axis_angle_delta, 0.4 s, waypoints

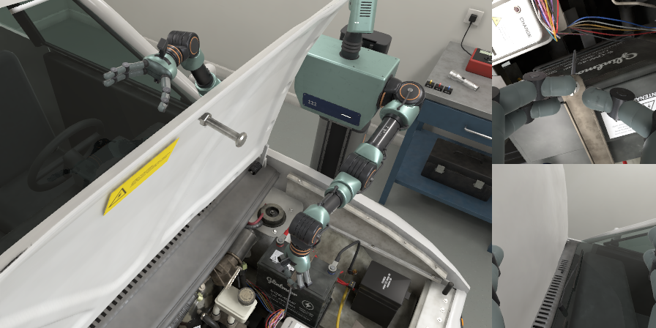R 797 -278 1474, 98 16 -7, 18 -95 26, 126, tips 0 -75 146, 12 74 147, -12 74 147. L 706 169 926, 9 -1 -100, -41 -91 -3, 11, tips 0 15 129, 12 -7 127, -12 -19 132. Camera 1393 377 2059, -63 -36 -69, -53 84 5

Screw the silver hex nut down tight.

right position: 0.0 0.0 0.0
left position: -1.2 0.1 6.6; rotation: -0.08 -1.00 0.01 6.5; gripper: 3.4; thumb: 0.0 1.1 0.0; index: 0.0 -1.7 0.3; middle: 0.0 -0.7 -0.1
